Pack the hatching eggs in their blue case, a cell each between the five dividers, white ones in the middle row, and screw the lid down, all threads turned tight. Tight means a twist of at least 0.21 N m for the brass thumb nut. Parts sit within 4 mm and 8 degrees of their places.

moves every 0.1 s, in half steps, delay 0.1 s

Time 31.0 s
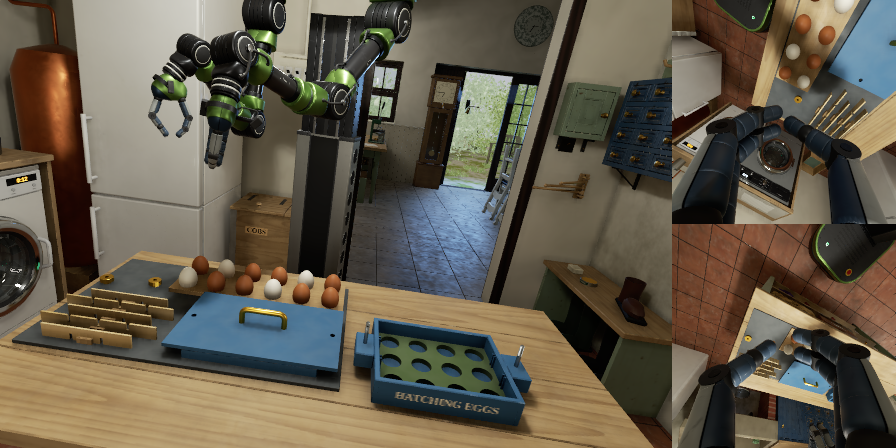C519 R386531524501600491585504552022t500480645i512519646m488519646e425529602 L436539458484596522507524403000t500506641i512492644m488492644e494500530

R475462562502474528500 L496472506474568476500i500493503m500493503
R488480534502486516500 L498478504478554484500t500504502
L500484502484536490500
L502492502492520494500
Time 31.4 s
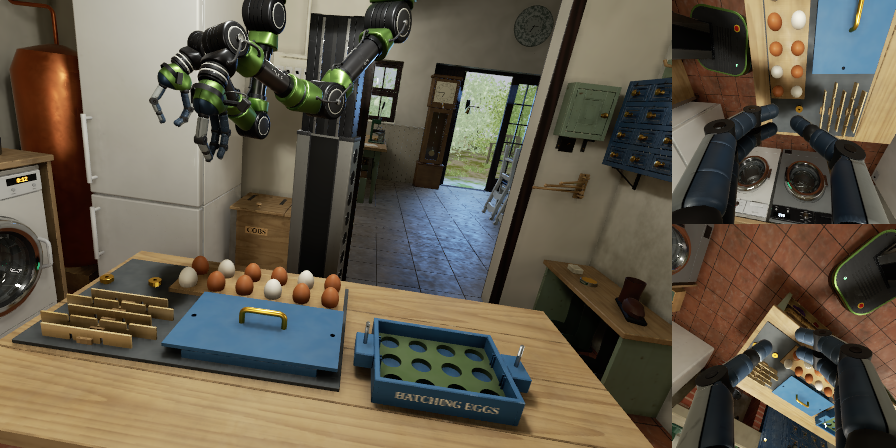C519 R382527532489599491578514562025t500478645i512520646m488520646e427530608 L435535458502599512476512404013t500516645i512486647m488486647e492501532

R502498500
hold
hold
hold
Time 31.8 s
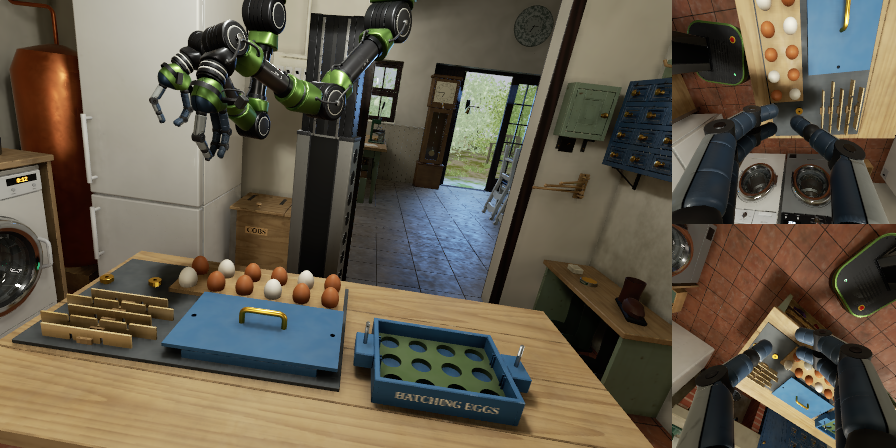C519 R382527531489599492577514562025t500478645i512520646m488520646e427530608 L435535458503599510473511404013t500516645i512486647m488486647e492501533

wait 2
R504498502 L504496502
R506498502
L504496504
L504498504
hold
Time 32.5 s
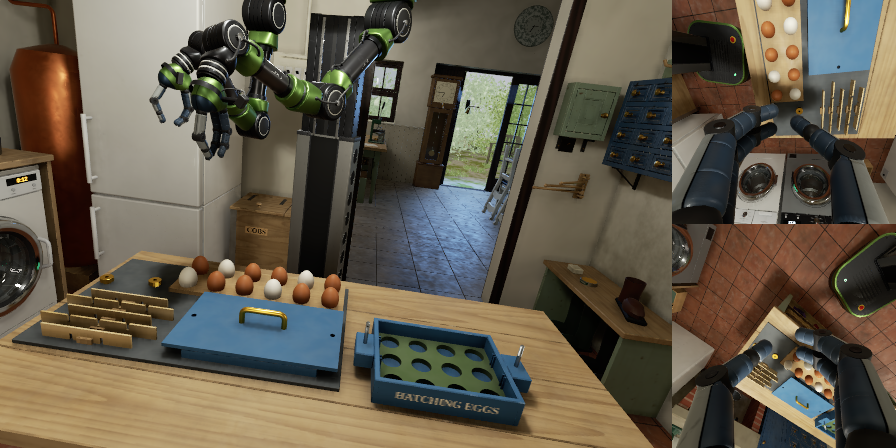C519 R382527531489599492577514562025t500478645i512520646m488520646e427530608 L436534458503599511473511404013t500516645i512486647m488485647e492501533

hold
hold
B502498501
B509492505
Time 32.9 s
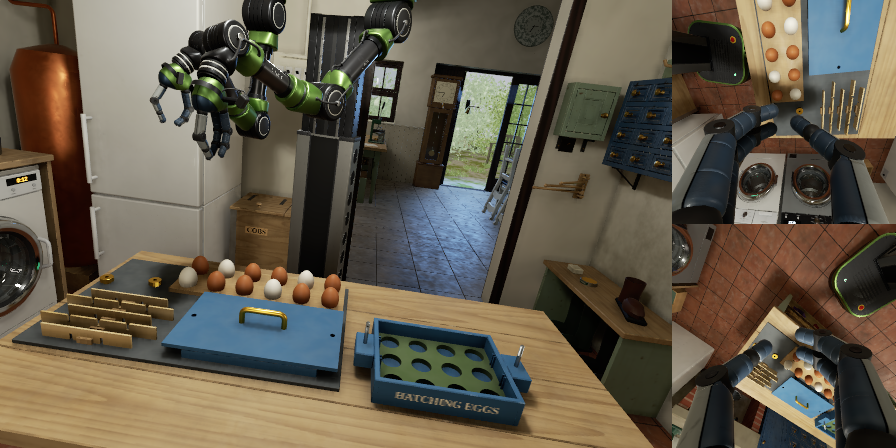C519 R382527531489599491577514562025t500478645i512520646m488520646e427530608 L436534458503599510473511404013t500516645i512486647m488485647e492501533

B518484510
B526476514
B534469518
R490504498 L490502498500500500500 B541463521
